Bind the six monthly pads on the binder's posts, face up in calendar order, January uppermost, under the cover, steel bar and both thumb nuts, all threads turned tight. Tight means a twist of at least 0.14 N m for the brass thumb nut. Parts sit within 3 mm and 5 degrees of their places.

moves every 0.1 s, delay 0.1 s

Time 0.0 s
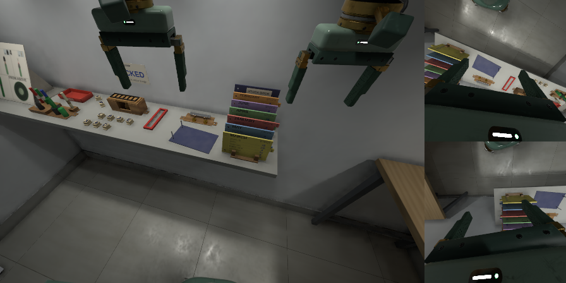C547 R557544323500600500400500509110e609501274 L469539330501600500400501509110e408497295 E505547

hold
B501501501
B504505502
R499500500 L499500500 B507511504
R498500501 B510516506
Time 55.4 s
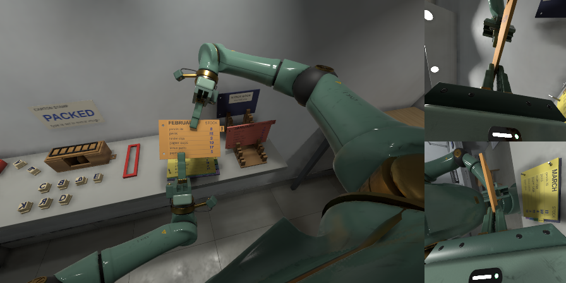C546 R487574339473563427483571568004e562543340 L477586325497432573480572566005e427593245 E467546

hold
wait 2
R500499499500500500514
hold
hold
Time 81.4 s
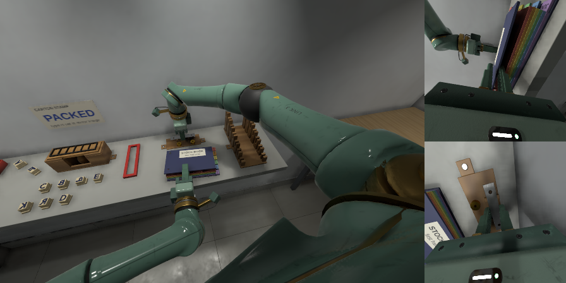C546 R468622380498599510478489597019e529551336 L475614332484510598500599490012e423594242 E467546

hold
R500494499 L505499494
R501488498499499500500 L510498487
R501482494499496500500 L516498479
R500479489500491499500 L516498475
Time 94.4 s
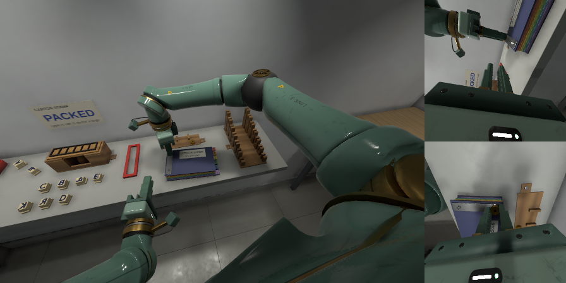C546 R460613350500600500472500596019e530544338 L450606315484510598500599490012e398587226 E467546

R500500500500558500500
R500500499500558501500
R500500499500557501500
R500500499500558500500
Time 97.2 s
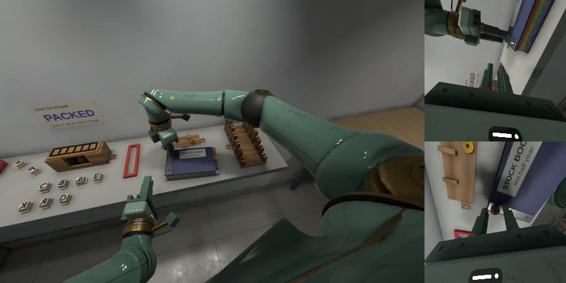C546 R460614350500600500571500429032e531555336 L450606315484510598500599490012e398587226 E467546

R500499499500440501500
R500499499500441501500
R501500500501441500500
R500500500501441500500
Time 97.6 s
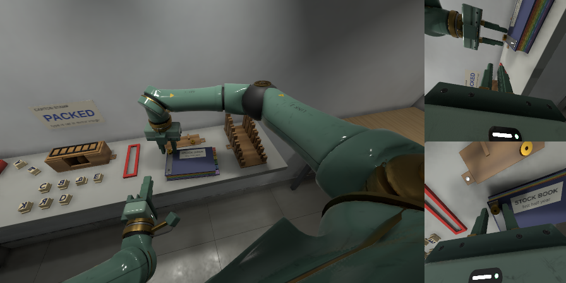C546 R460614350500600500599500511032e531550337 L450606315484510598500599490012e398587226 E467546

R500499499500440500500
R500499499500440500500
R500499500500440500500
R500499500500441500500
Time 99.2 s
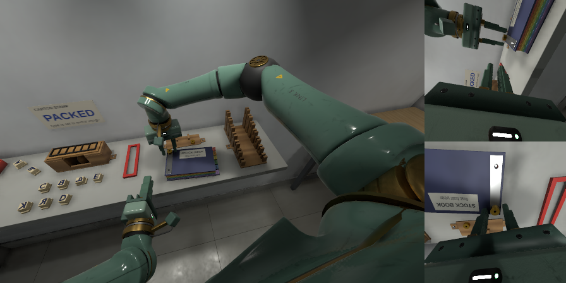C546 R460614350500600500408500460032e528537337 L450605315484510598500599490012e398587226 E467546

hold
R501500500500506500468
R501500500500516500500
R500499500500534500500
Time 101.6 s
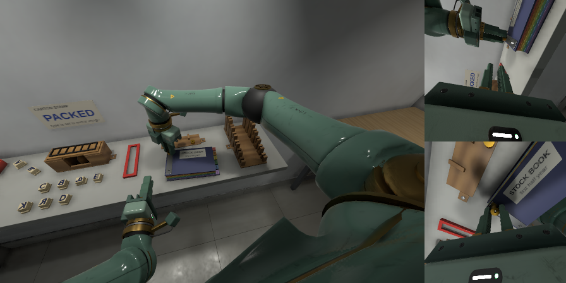C546 R460614350500600500578500437019e531553336 L450605315484510598500599490012e398587226 E467546

R500499500500559500500
R500499500500559500500
R500500500500556500500
R500500499500534501500
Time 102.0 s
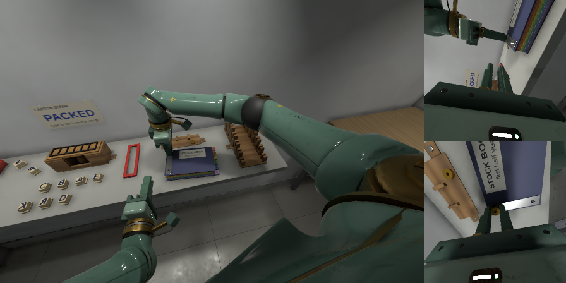C546 R460614350500600500500500400019e531559335 L450605315484510598500599490012e398587226 E467546

R500499499500512501500
hold
hold
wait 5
R500498499499494500513
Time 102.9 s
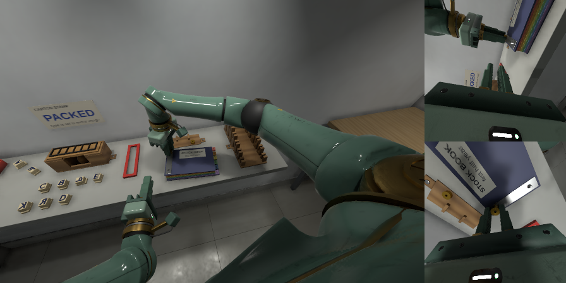C546 R460614350500600501470500405019e531560334 L450605315484510598500599490012e398587226 E467546

R500498499499485500500
R500499499500467500500
R501500500500450500500
R500499500500442500500
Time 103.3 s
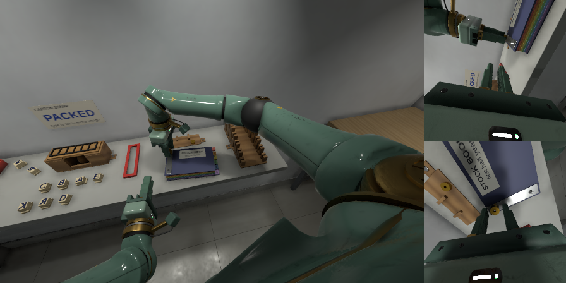C546 R460614350500600500495500400032e531559335 L450605315484510598500599490012e398587226 E467546

R500499500500441500500
R501499500500441500500
R501500500500440500500
R500500499500440501500
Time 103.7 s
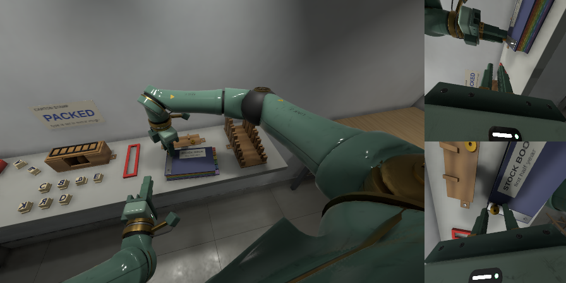C546 R460613350500600500574500433032e531553336 L450605315484510598500599490012e398587226 E467546

R500499499500440501500
R501499500500440500500
R500499500500441500500
R500499500500440501500
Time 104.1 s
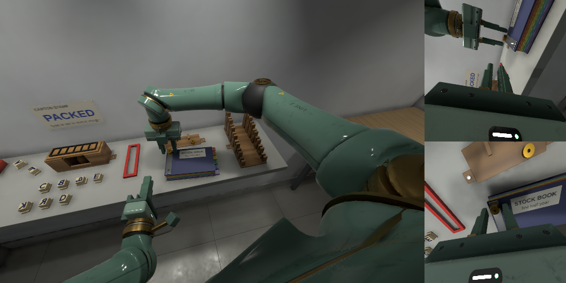C546 R460614350500600499599500516032e530548337 L450605315484510598500599490012e398587226 E467546

R500499499500441501500
R500499499500441500500
R500499499500441500500
R500499500500440501500e500495500
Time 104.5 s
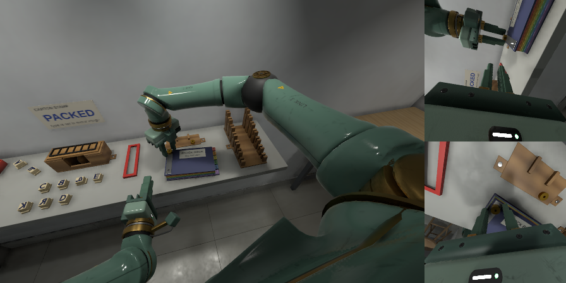C546 R460613350500600500549500587032e529544337 L450605315484510598500599490012e398587226 E467546

R501500500500440501500
R501500500500440500500
R500499500500440500500
R500499500500441500500
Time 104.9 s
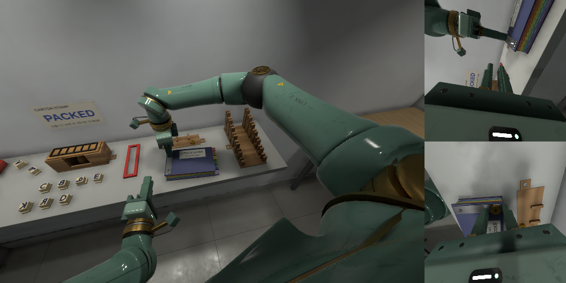C546 R460614350500600500462500592032e529542338 L450606315484510598500599490012e398587226 E467546

R500499499500440500500
R500500499500440500500
R500499499500441500500
R500499500500441500500
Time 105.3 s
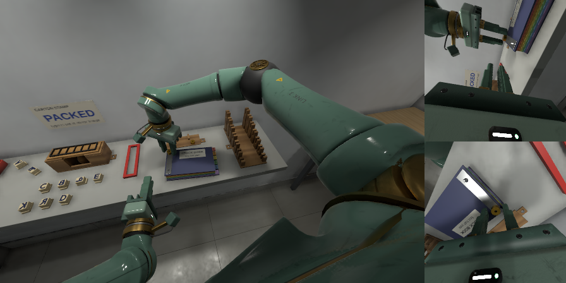C546 R460614350500600500404500528032e528539337 L450606315484510598500599490012e398587226 E467546

R501500500499444500500
R500499500500465500500
R500499500500487500500
hold
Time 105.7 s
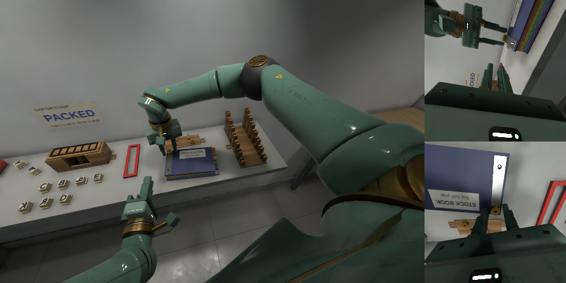C546 R460614350500600500410500456032e527536337 L450606315484510598500599490012e398587226 E467546

hold
R501500499500507500468
R501500499500516500500
R500500499500534500500
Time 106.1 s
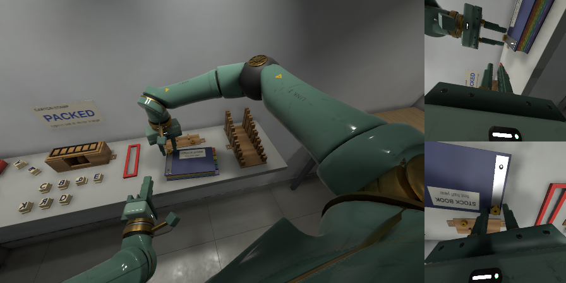C546 R460614350500600500410500457031e527536337 L450606315484510598500599490012e398587226 E467546

R500500500500551500500
R501500500500558500500e503509501
R501500500500560500500
R501500500500559500500
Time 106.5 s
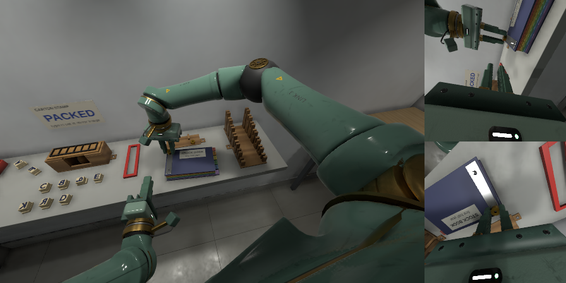C546 R460614350500600500403500522019e528539338 L450606315484510598500599490012e398587226 E467546

R501500499500559500500
R501500499500560500500
R501500499500560500500
R501500499500560500500
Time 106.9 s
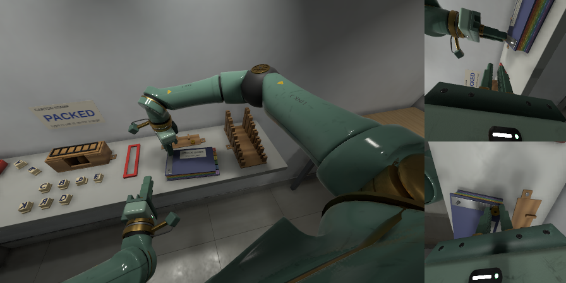C546 R460614350500600500457500590019e529542338 L450606315484510598500599490012e398587226 E467546

R501500499500559499500
R501500499500559500500
R501500498500559500500
R501500498499560500500
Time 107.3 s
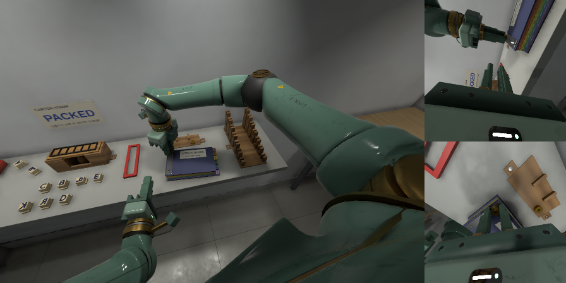C546 R460614351500600500543500590019e530545338 L450606315484510598500599490012e398587226 E467546

R500500498499560500500
R500500499500560500500e501513499
R500500499500559500500
R500500499500560500500
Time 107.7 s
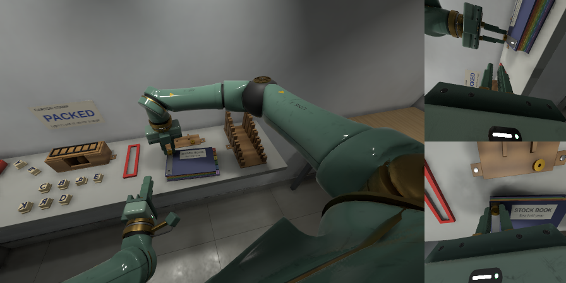C546 R460614350500600500597500522019e530549337 L450606315484510598500599490012e398587226 E467546

R499500499499560500500
R499500499499559500500
R499500499500559500500
R499500499500559500500
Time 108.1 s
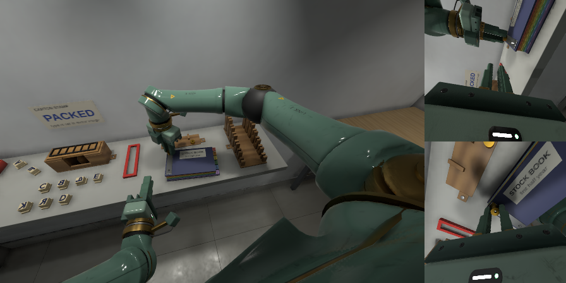C546 R461614350500600500578500438019e531553337 L450605315484510598500599490012e398587226 E467546

R498500499500560500500
R498500500500560500500
R499500500500556500500
R499500500500535501500
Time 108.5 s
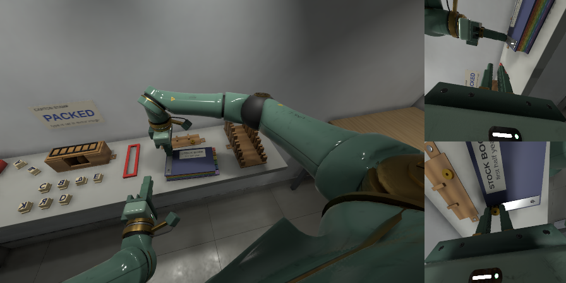C546 R460614350501600500500500400019e531558335 L450606315484510598500599490012e398587226 E467546

hold
hold
R500500500500500500500
R500500500500499500513
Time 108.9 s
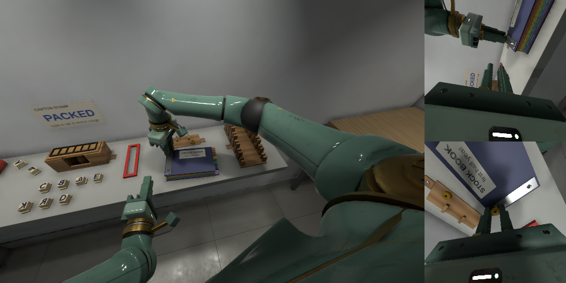C546 R460614350500600500470500405019e531560335 L450606315484510598500599490012e398587226 E467546

R500500500500494500500
R500500500500485500500
R500499499500467500500
R500499499500449500500
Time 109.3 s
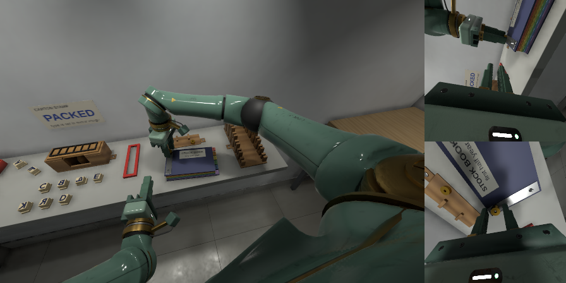C546 R460614350500600500486500401032e531559335 L450606315484510598500599490012e398587226 E467546

R500499500500442500500
R500499500500440501500
R501499500500440501500e501492502
R501499500501440500500
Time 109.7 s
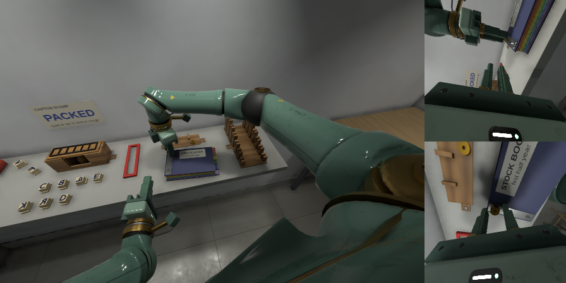C546 R460614350500600500567500426032e531554336 L450606315484510598500599490012e398587226 E467546

R500500499501441500500
R500500499500441500500
R500499500500441500500
R500499500500441500500
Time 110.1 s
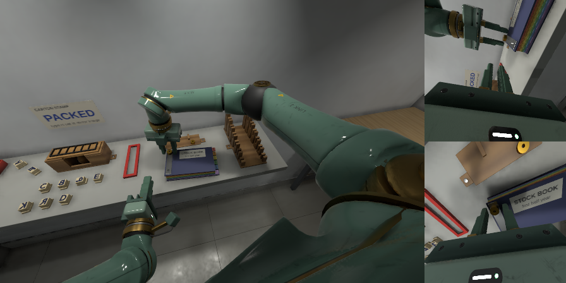C546 R460614350500600500600500506032e531550337 L450606315484510598500599490012e398587226 E467546

R500499499500440500500
R500499499500440500500
R500499500500441500500
R501500500499441500500
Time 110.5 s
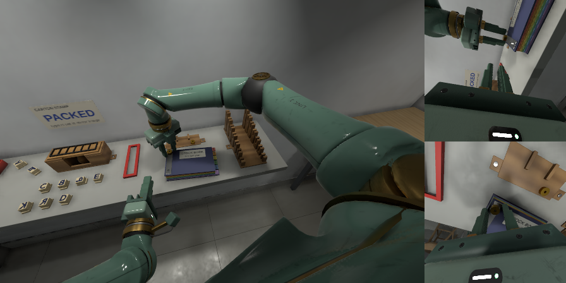C546 R460614350500600500558500581032e530546337 L450606315484510598500599490012e398587226 E467546

R501499500499440500500
R500499499500440501500
R500499499500440501500
R501500500500440500500
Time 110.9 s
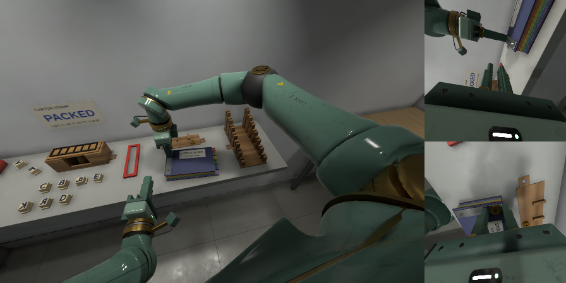C546 R460614350500600500472500596032e529542338 L450606315484510598500599490012e398587226 E467546

R500500500500440500500
R500499500500441500500
R500499499500440500500e499497500
R500499499500440500500
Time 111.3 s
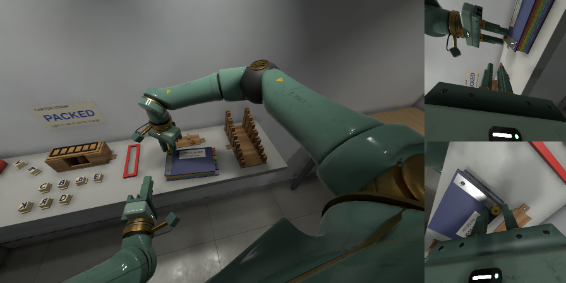C546 R460614350500600500408500538032e528539338 L450606315484510598500599490012e398587226 E467546

R500500500500441500500
R500499500500445500500
R500499500500465500500
R501499499500488500500
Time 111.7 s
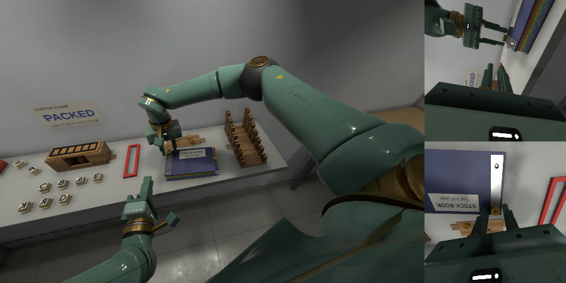C546 R460614350500600500409500458032e528537337 L450606315484510598500599490012e398587226 E467546

hold
hold
R500500500500506500468
R499500500500515500500
